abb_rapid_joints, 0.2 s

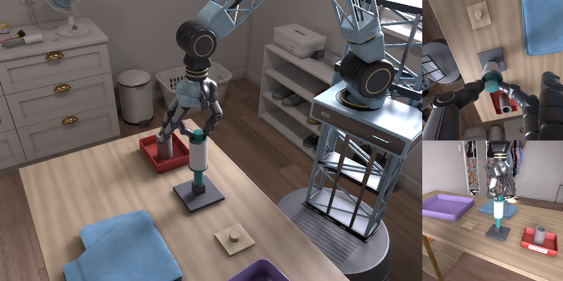R joints 29 22 11 104 -5 54 17, 646 -215 262, 0 0 -100, 84 -54 0, 26, tips 0 -28 175, 30 108 170, 0 21 176, -30 95 176. Torso joints 471. Camera 1285 475 907, -58 -57 -59, -71 70 1
MoveAbsJ [28.8,22.4,10.8,104.3,-5.0,53.9,16.9], vmax, fine, tool0;
g_MoveTo 25.8;
Set_thumb [0.0,-27.9,175.1];
Set_index [30.3,107.8,170.5];
Set_middle [0.0,21.2,176.4];
Set_ring [-30.3,94.8,176.1];
Set_torso [471.1];

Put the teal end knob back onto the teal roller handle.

MoveAbsJ [24.3,22.3,5.6,104.4,-3.0,53.9,37.9], vmax, fine, tool0;
g_MoveTo 10.7;
Set_thumb [0.0,-13.7,170.6];
Set_index [30.3,108.4,169.6];
Set_middle [0.0,2.2,169.5];
Set_ring [-30.3,94.5,176.2];
